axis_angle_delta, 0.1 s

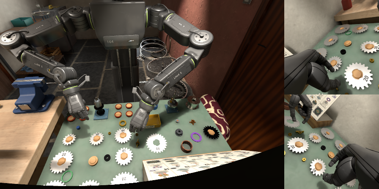R 470 -185 931, -3 12 -99, 97 26 1, 10, tips 13 23 105, 13 55 105, 5 37 62, -9 34 55, -18 33 50. L 539 24 899, -13 -22 -97, -87 50 1, 11, tips 12 -22 105, 12 -56 106, 6 -36 63, -8 -34 55, -18 -33 50. Base. Camera 886 24 1404, -74 9 -66, 12 99 0

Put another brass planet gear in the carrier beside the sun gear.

right position: 0.0 0.0 0.0; gripper: 1.1; thumb: 0.0 0.0 0.0; index: 0.0 0.0 0.0; middle: 0.0 0.0 -0.1; ring: 0.0 0.0 -0.1; little: 0.1 0.0 -0.1
left position: -1.8 -5.8 -1.5; rotation: 0.84 -0.55 0.01 3.5; gripper: 1.1; thumb: 0.0 0.0 0.0; index: 0.0 0.0 0.0; middle: 0.0 0.0 0.0; little: 0.0 0.0 0.0
base: 0.0 0.0 0.0
